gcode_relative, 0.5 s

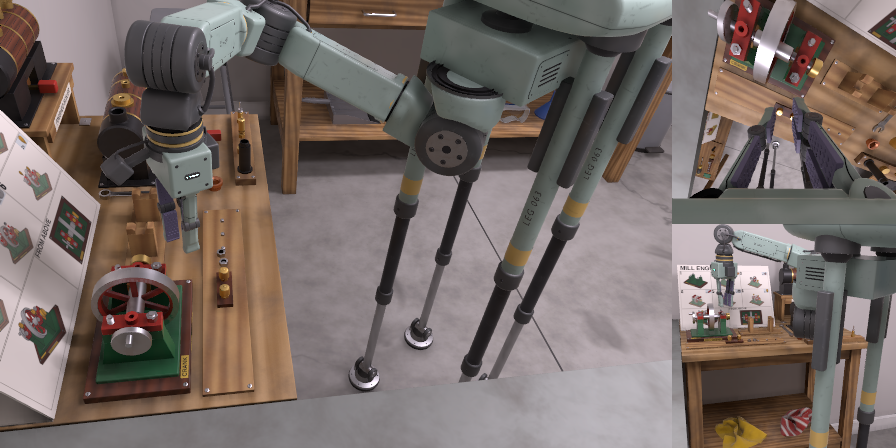R 692 -83 157, 1 0 -100, -15 -99 0, 21. Base. Camera 955 425 666, -56 -51 -65, -73 68 9

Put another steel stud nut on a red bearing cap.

G91 G1 X-62.6 Y-43.8 Z-61.8 A0.0 B0.4 C33.7 S21.2
